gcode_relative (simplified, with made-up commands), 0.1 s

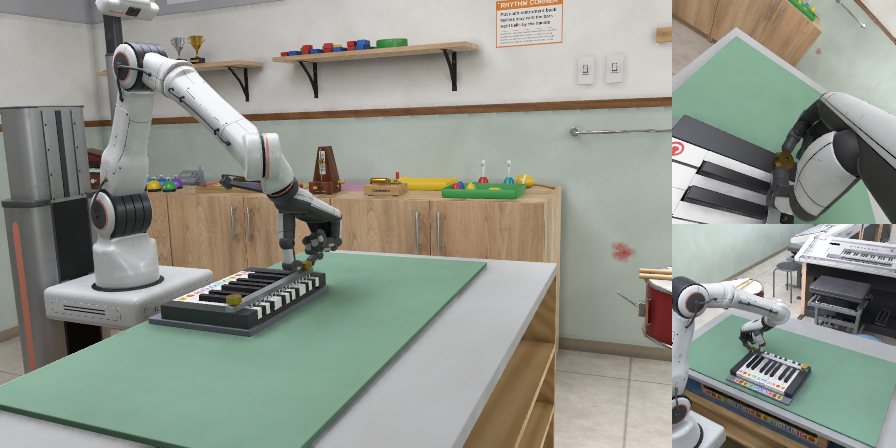R 551 15 59, 1 5 -100, 17 98 5, 11, tips 24 42 155, 25 87 158, 9 62 105, -14 57 93, -30 55 84. Base. Camera 1200 -1173 387, -43 89 -17, 90 43 -4

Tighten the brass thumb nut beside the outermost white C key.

G91 G1 X0.0 Y0.0 Z0.0 A0.0 B0.0 C0.0 S0.0
M100 (thumb) 0.5 6.9 -2.7
M100 (index) 1.2 -6.3 -3.2
M100 (middle) 0.0 0.0 -2.1
M100 (ring) 0.0 0.0 -2.0
M100 (little) 0.3 0.5 -2.0
